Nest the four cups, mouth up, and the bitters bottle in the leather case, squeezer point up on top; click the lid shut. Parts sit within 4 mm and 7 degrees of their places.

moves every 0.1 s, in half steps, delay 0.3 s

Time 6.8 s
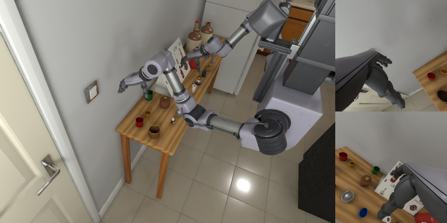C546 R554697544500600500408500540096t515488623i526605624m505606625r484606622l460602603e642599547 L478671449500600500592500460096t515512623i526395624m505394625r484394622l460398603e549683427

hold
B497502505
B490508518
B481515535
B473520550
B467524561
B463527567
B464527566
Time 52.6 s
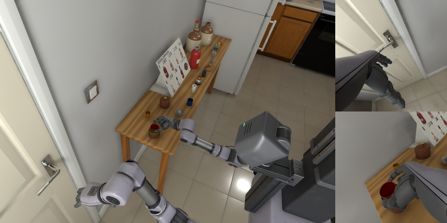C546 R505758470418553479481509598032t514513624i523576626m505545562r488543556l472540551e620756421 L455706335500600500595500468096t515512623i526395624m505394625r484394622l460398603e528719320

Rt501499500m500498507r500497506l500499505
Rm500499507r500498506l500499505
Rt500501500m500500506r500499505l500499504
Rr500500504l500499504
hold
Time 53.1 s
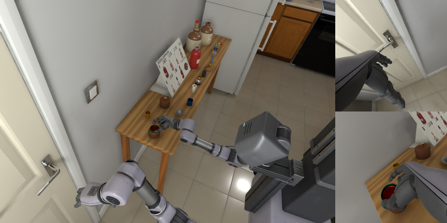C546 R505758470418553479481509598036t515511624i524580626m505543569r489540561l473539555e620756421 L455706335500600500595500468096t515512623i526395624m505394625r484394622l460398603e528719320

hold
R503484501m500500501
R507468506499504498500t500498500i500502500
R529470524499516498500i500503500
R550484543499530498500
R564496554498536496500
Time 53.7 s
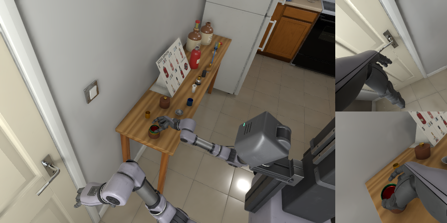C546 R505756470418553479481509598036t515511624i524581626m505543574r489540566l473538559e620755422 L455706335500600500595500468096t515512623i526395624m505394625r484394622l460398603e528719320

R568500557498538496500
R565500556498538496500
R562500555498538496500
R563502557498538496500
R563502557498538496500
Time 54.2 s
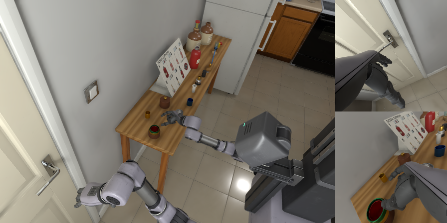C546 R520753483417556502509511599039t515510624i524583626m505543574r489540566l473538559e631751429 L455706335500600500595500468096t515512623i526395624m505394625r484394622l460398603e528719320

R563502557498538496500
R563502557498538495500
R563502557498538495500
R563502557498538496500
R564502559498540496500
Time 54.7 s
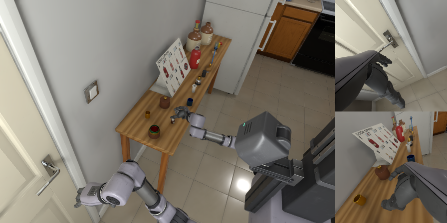C546 R535753497423558526540512591039t515510624i524583626m505543574r489540566l473538559e636745434 L455706335500600500595500468096t515512623i526395624m505394625r484394622l460398603e528719320

R561502558498538495500
R561500558498538495500
R561500558498538496500
R561500556500538496500
R557502553498536496500
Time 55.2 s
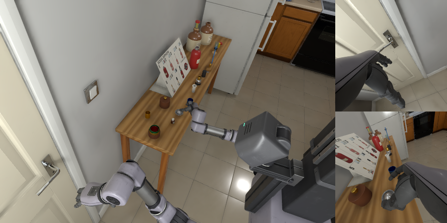C546 R553754514439561550569511571039t515510624i524583626m505543574r489540566l473538559e638739440 L455706335500600500595500468096t515512623i526395624m505394625r484394622l460398603e528719320

R541502541498528496500
R528500527498518496500
R514502511
hold
R500500500502502499500
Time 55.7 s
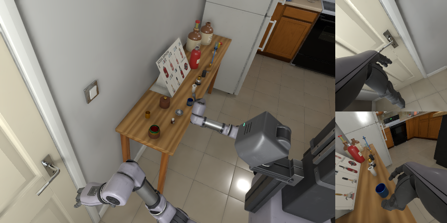C546 R569754528459564565588510546039t515510624i524583626m505543574r489540566l473538559e634736443 L455706335500600500595500468096t515512623i526395624m505394625r484394622l460398603e528719320

hold
R498500501500500500500
hold
hold
R496510511
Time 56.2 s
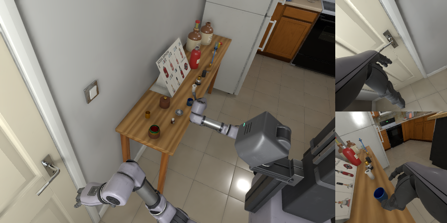C546 R571754530463564567590509542039t515510624i524583626m505543574r489540566l473538559e633736443 L455706335500600500595500468096t515512623i526395624m505394625r484394622l460398603e528719320

R489520525
R481534546
R477544556t500502500i500499500
R479542545t500501500
R487532524t501505500i500495500m500500499r500500499l500500499
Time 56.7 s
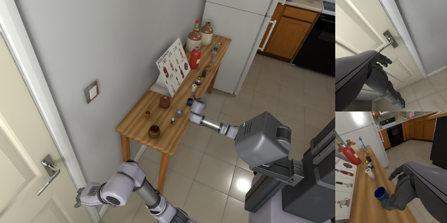C546 R570757533463565566590509542039t515510624i524583626m505543574r489540566l473538559e630738443 L455706335500600500595500468096t515512623i526395624m505394625r484394622l460398603e528719321

R496518511t500501500i500499500m500501500r500500501l500499500
Rt500499500i500499500m500501500
Rt500504500i500495500m500500499r500500499
R500500500t500499500i500498500m500499500r500500499
Rt500503500i500496500r500500499
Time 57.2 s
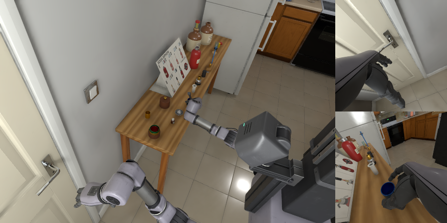C546 R566766542462565566590509542034t515513624i524580626m505543574r489540566l473538559e617740440 L455706335500600500595500468096t515512623i526395624m505394625r484394622l460398603e528719320

Rt500505500i500495500m500500501r500500501
Rt500509500
Rt500504500i500494500
Rt500504500
Rt500502499i500495499m500500499
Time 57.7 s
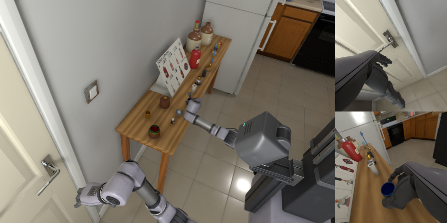C546 R566766542462564567590509542030t515515624i523576626m505543574r489540565l473537559e617740440 L455706335500600500595500468096t515512623i526395624m505394625r484394622l460398603e528719320

Rt500507499i499492498m500500497r500500498l500501498
Rt501511498i499488497r500500497l500500497
Ri499490498m500500497
Rt501513498i499489498m500500497r500500497l500500498
Rm500500497r500500497l500500498
Rm500500497l500500498
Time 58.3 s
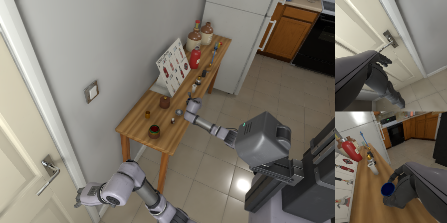C546 R566766542462564567590509542023t515519624i523571625m505544572r489540564l473538558e617740440 L455706335500600500595500468096t515512623i526395624m505394625r484394622l460398603e528719320

R500498500t502512498m500500497r500500497l500500498
R500486500
R497470497m500500497r500501497l500501498
R486450484500498500500
R471438465500496500500i499488497m500500497r500501498l500501498
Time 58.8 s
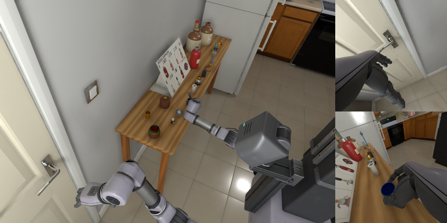C546 R566766542462564567590509542023t514520624i523571626m505544568r489540560l473537555e617740440 L455706335500600500595500468096t515512623i526395624m505394625r484394622l460398603e528719320

R454452442500494500500
R441476428500494500500
R436490422500492500500m500501499r500501499l500501499
R434490418500492500500
R435490420500492500500
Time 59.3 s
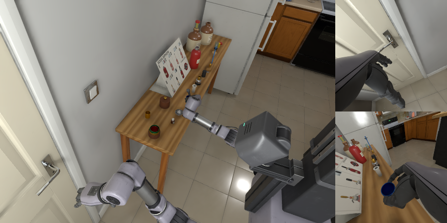C546 R560754535461564566589509545023t514520624i523571626m505544564r488541557l473539552e617740441 L455706335500600500595500468096t515512623i526395624m505394625r484394622l460398603e528719320

R435490420500492500500
R435490420501490502500
R436492422500492500500
R435492420500492500500
R432490419500492500500
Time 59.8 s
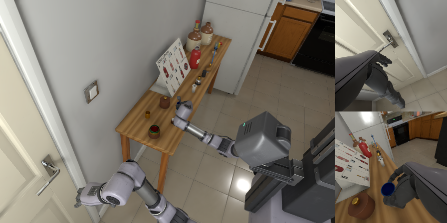C546 R542751513456565563586509551023t514520624i523571626m505545563r488542556l472540551e605748429 L455706335500600500595500468096t515512623i526395624m505394625r484394622l460398603e528719321

R435490420500492500500
R436490422500492500500
R436490422500490500500
R436492423499490503500
R438492423499492503500
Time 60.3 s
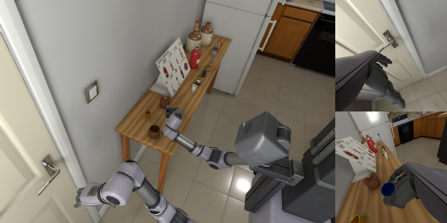C546 R525748492452565559582509557023t514520624i523571626m505545563r488542556l472540551e589753412 L455706335500600500595500468096t515512623i526395624m505394625r484394622l460398603e528719321

R443494429500494500500
R459500448500494500500
R476510471t504512498r500501500l500501500
R491510491
hold
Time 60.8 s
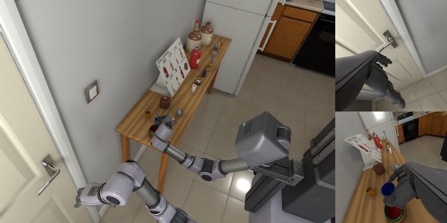C546 R508746471447564556577509563023t514520624i523571626m505545563r488542556l472540551e576752395 L455706335500600500595500468096t515512623i526395624m505394625r484394622l460398603e528719321

R500500500
hold
hold
R502506499t501512498
R501514497
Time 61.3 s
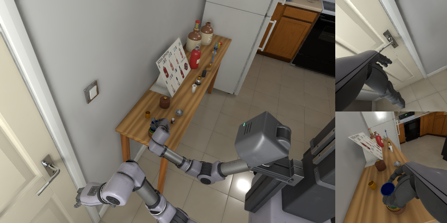C546 R505747468446564555576509564023t516519624i523571626m505545563r488543556l472540551e575751392 L455706335500600500595500468096t515512623i526395624m505394625r484394622l460398603e528719321

R501522497
R501526497
R502532499
R502534504
R502528504
R502518504t501509498i499491498
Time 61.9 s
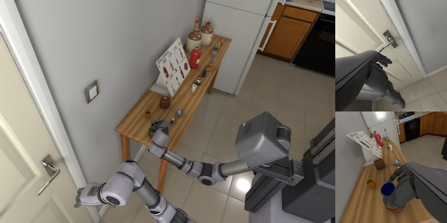C546 R505752467446564555576509564023t515519624i523571626m505545563r488543556l472540551e576753391 L455706335500600500595500468096t515512623i526395624m505394625r484394622l460398603e528719320

R503510501t501503500i500497500
Rt500499500i500501500
hold
Ri500501500
Rt500499500i500501500
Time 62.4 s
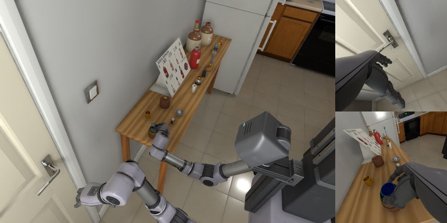C546 R505758468446564555576509564024t515519624i523571626m505545563r488543556l472540551e579754391 L455706335500600500595500468096t515512623i526395624m505394625r484394622l460398603e528719320

Rt500497500i500503500m500500501
Rt500498500i500504500m500499505r500498504l500498504
Rm500499506r500497507l500499504
Rm500500506l500499504
Rm500500506r500499505l500499504
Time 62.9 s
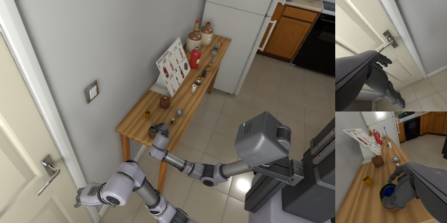C546 R505758468446564555576509564027t515517624i523574626m505545563r488543556l472540551e579754391 L455706335500600500595500468096t515512623i526395624m505394625r484394622l460398603e528719320

Rm500500505r500500504l500499504
Rm500500504l500499503
Rm500500502l500499502
hold
R500496500
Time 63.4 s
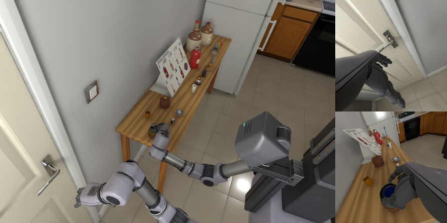C546 R505758468446564555576509564029t515516624i523577626m505544572r489540564l473538557e579754391 L455706335500600500595500468096t515512623i526395624m505394625r484394622l460398603e528719320

R499484503500498500500
R500472509500496500500t500499500i500502500
R502476532501484502500t500498500i500503500
R502490558502472505500
R505502573502466505500
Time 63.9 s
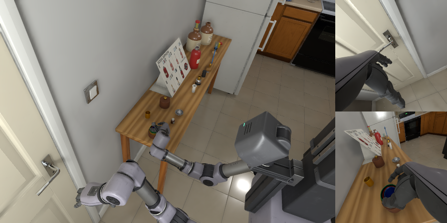C546 R505756468446564554576509565029t515516624i523577626m505544574r489540566l473537559e578754391 L455706335500600500595500468096t515512623i526395624m505394625r484394622l460398603e528719320

R504506575502462505500t500499500
R503508578503462507500
R502508576502462508500
R502510576501462506500
R502508572502466505500
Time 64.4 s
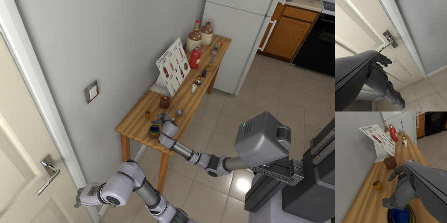C546 R505754484430561538555511583033t515514624i523579626m505544574r489540566l473537559e588755405 L455706335500600500595500468096t515512623i526395624m505394625r484394622l460398603e528719320

R502506556502474505500
R502504534502482504500
R502504514
hold
R500500500
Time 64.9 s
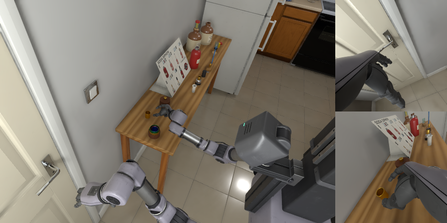C546 R505756500419556517528511595033t515514624i523580626m505544574r489540566l473537559e601751423 L455706335500600500595500468096t515512623i526395624m505394625r484394622l460398603e528719320

hold
R496502502
R486508504
R473518508
R452530515
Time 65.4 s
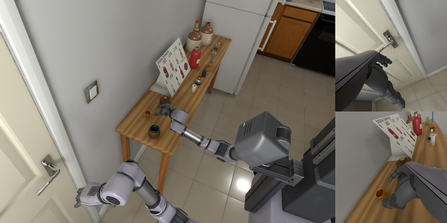C546 R505756501419556516526511596033t515514624i523580626m505544574r489540566l473537559e603751425 L455706335500600500595500468096t515512623i526395624m505394625r484394622l460398603e528719320

R441542520t500502500i500498500
R451540513
R468532508t500507499i499494499m500500499r500500499l500500499
R488518503500500500500t500502500i500497500m500500501r500499500l500501500
Rt500503500i500496500m500499500r500499500
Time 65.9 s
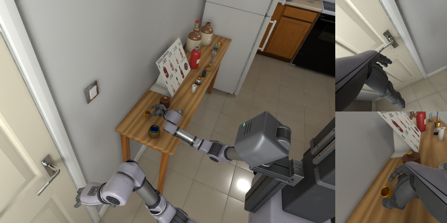C546 R495764505419556515526511596032t515514624i523579626m505544574r489540566l473537559e592748423 L455706335500600500595500468096t515512623i526395624m505394625r484394622l460398603e528719321

Rt500499500i500501500m500500501r500500501l500500501
Rt500501500i500499500
Rt500503500i500496500
Rt500504500
Rt500504500i499495500
Rt500504500i500495500
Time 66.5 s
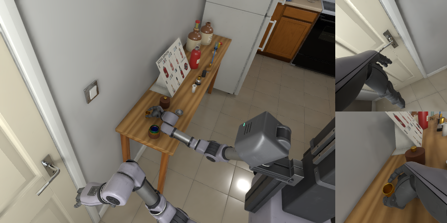C546 R492767505419556515526511596026t515518624i523574626m505543575r489540566l473538560e587746422 L455706335500600500595500468096t515512623i526395624m505394625r484394622l460398603e528719320

hold
Rt500501500i500498500
Rt501505499i500495498m500500498r500500499l500500499
Rt501509498i499490497m500500497r500500497l500500497
Rt501511498i499489497m500500497
Rt501511498m500500497r500500497l500500497
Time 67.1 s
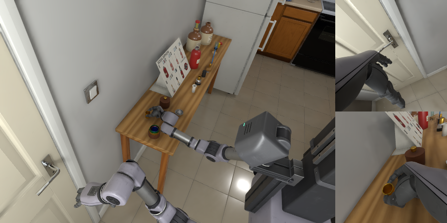C546 R492767505419556515526511596019t515522624i522569626m505544575r489540566l473538560e587746422 L455706335500600500595500468096t515512623i526395624m505394625r484394622l460398603e528719320

Rt501511498m500500497r500500497l500500498
Rm500500497r500500497l500500498
Rm500500497r500500497l500500498
hold
R500498500m500500497r500501497l500501498
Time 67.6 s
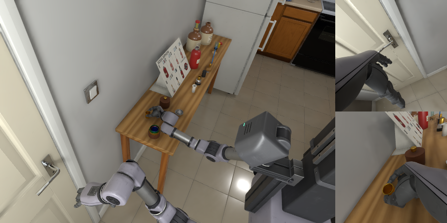C546 R492767505419556515526511596017t514523624i522567625m505544570r489540562l473538556e587746422 L455706335500600500595500468096t515512623i526395624m505394625r484394622l460398603e528719320

R500484500
R501468497t502511498m500500497r500501498l500501498
R507444481500496500500
R515432460500490500500m500501498r500501498l500501498
R526438436500486500500
R532458417500482500500
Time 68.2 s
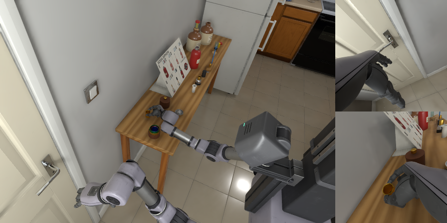C546 R492763505419556515526511596017t514523624i522567625m505544565r488541558l473539553e587746422 L455706335500600500595500468096t515512623i526395624m505394625r484394622l460398603e528719320

R534466405500480500500
R534470405500478500500
R532474411498480501500
R531482418498480501500
R520504443500486500500
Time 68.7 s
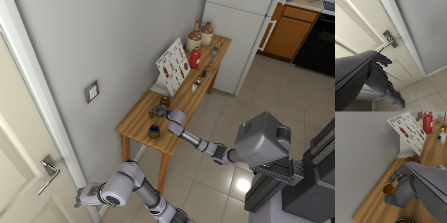C546 R500748485417556504512511599018t514523624i522567625m505545563r488542556l472539551e603754420 L455706335500600500595500468096t515512623i526395624m505394625r484394622l460398603e528719320

R509522472
R502518490
R502508499497498499500
R501500502
hold
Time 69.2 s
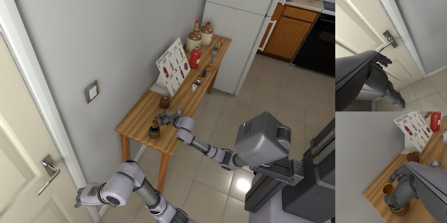C546 R505747469417556495501511599018t514523624i522567625m505545563r488542556l472539551e610758416 L455706335500600500595500468096t515512623i526395624m505394625r484394622l460398603e528719320

R500502500
R500510500
R502520499
R502530499
R500534500
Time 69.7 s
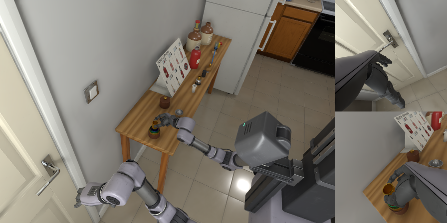C546 R505748469418556493500512599018t514523624i522567625m505545563r488542556l472539551e611758416 L455706335500600500595500468096t515512623i526395624m505394625r484394622l460398603e528719320

R498534501
R496528502t502508498i499492498m500500499r500501500l500501500
R499516503t501503500i500497500m500500499
Rt500499500i500501500m500500501r500499500l500499500
R500500500m500500501r500499500l500499500
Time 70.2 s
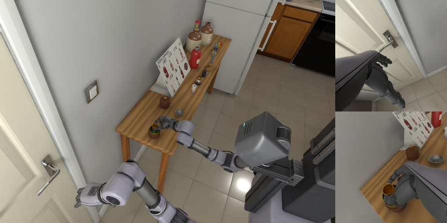C546 R505756469418556493500512599018t514523624i522567625m505545563r488542556l472539551e613759414 L455706335500600500595500468096t515512623i526395624m505394625r484394622l460398603e528719320

Rt500499500i500501500
Ri500501500
Rt500498500i500502500
Ri500503500m500499504r500499505l500499504
Ri500503500m500499507r500499506
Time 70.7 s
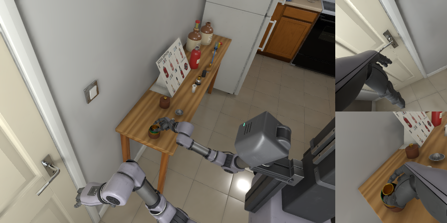C546 R505758469418556493500512599020t514521624i522569626m505545564r488542556l472539551e613760413 L455706335500600500595500468096t515512623i526395624m505394625r484394622l460398603e528719320

Rt501500500m500499507r500500507l500499505
Rt501500500m500500506r500499506l500499505
Rm500500504
Rl500500503
Rr500500501
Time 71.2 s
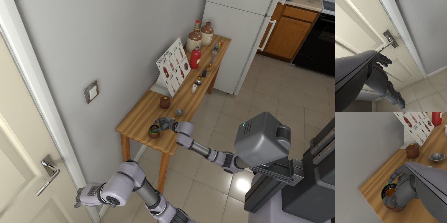C546 R505758469418556493500512599023t514520624i523572626m505543570r489541561l473538555e613760413 L455706335500600500595500468096t515512623i526395624m505394625r484394622l460398603e528719320

hold
R501498502
R503484501
R509470505500504500500t500502500i500498500
R536474516499516498500
R566490529498528495500t500507499i499494499m500500499r500500499l500500499
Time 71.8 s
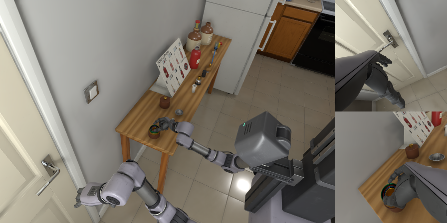C546 R505758469418556493500512599023t515520624i523573626m505543574r489540566l473538560e613760413 L455706335500600500595500468096t515512623i526395624m505394625r484394622l460398603e528719320

R586502535497534493500t500502500i500499500m500500501r500500501l500499500
R590508538495536494500t501503500i500496500m500501500r500500499l500500499
R585508538495538494500t500498501i500502501m500500501r500500501l500500501
R588508539495538494500i500501500
R588510539497538493500
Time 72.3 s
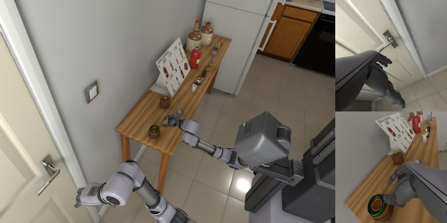C546 R520754476420559509521514597017t515524624i522569625m505543574r489540566l473537559e620758418 L455706335500600500595500468096t515512623i526395624m505394625r484394622l460398603e528719320

R583510537497534493500
R559506528496526495500
R539504517497518497500
R519502509
hold
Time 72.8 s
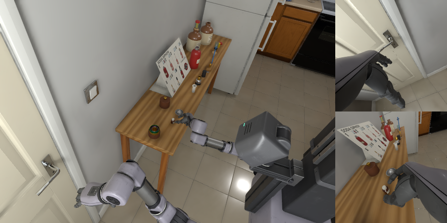C546 R543756486430564531551515584019t515523625i523570625m505544574r489540566l473538560e636751427 L455706335500600500595500468096t515512623i526395624m505394625r484394622l460398603e528719320

hold
hold
hold
R488508508
R476518515
R457532526
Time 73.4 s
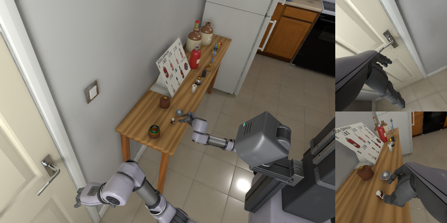C546 R546757488432565534556516581019t515523625i523570625m505544574r489540566l473538560e639748430 L455706335500600500595500468096t515512623i526395624m505394625r484394622l460398603e528719320

R447542533t500503499i500499500
R453542528i500499500
R474532514t500507499i499496499m500500499r500500499l500500499
R490520507t500500501i500499500m500500499
Rt500499500m500500499
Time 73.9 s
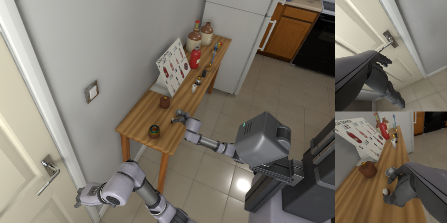C546 R537764494432565534556516581017t515524624i522569625m505544574r489540566l473538560e628754425 L455706335500600500595500468096t515512623i526395624m505394625r484394622l460398603e528719321

Rt500502500i500496500
Rt500502500i500500501m500500501r500500501
Rt500505500i500497500
Rt500504500i500496500
Rt500504500i500494500
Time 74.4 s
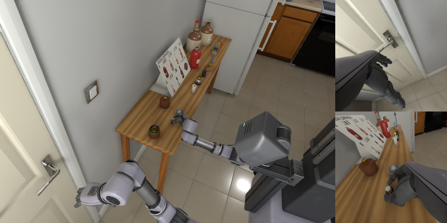C546 R535767496432565534556516581013t515527624i522566625m505544573r489540566l473538559e623755423 L455706335500600500595500468096t515512623i526395624m505394625r484394622l460398603e528719320

Rt500504500i500495500
Rt500504500i500495500
Rt499500500i500498500
Rt500504499i499495498m500500499r500500499
Rt501508497i499491496m500500497r500500497l500500498
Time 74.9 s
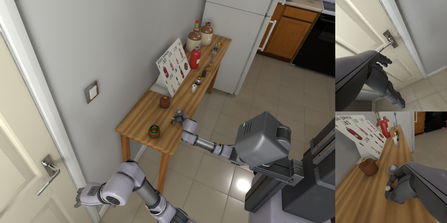C546 R535767496432565534556516581005t515532624i522561626m505544574r489540566l473538559e623755423 L455706335500600500595500468096t515512623i526395624m505394625r484394622l460398603e528719320

Rt502511497i499489496
Ri499490497m500500497r500500497l500500497
Rt502511497m500500497r500500497
Rm500500497r500500497l500500498
Ri499490496m500500497r500500497l500500498
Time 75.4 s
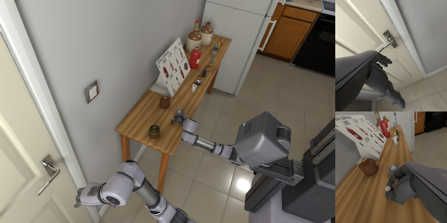C546 R535767496432565534556516581003t515533624i521558625m505544572r489540564l473538557e623755423 L455706335500600500595500468096t515512623i526395624m505394625r484394622l460398603e528719320

hold
R500498500m500500497r500501497l500501498
R500486500
R497470497m500500497r500501498l500501498
R483456486500490500500
R465448472500480500500m500501498r500501498l500501498
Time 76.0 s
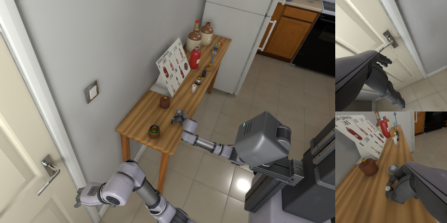C546 R535767496432565534556516581002t514534624i521558625m505544567r489540559l473538554e623755423 L455706335500600500595500468096t515512623i526395624m505394625r484394622l460398603e528719320

R452452458500472500500
R445462452500468500500
R444468451500466500500
R443470451500464500500
R443470453500464500500
